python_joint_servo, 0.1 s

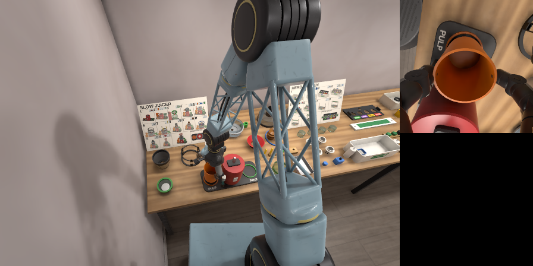R joints -12 35 6 134 -17 10 7, 499 137 138, 2 1 -100, 90 45 2, 75, tips 0 -53 176, 30 94 177, 0 46 178, -30 95 177. Torso joints 597. Base. Camera 18 203 984, 65 -1 -76, -1 -100 0
arm.servo_j([-0.211, 0.618, 0.099, 2.334, -0.302, 0.177, 0.126])
arm.gripper.move(0.075)
arm.move_thumb(0.000, -0.053, 0.176)
arm.move_index(0.030, 0.094, 0.177)
arm.move_middle(0.000, 0.046, 0.178)
arm.move_ring(-0.030, 0.095, 0.177)
torso.move(0.597)
base.move(0.000, 0.000, 0.000)

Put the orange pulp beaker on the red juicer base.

arm.servo_j([-0.227, 0.627, 0.085, 2.336, -0.306, 0.162, 0.134])
arm.gripper.move(0.061)
arm.move_thumb(0.000, -0.037, 0.174)
arm.move_middle(0.000, 0.023, 0.174)
arm.move_ring(-0.030, 0.094, 0.177)
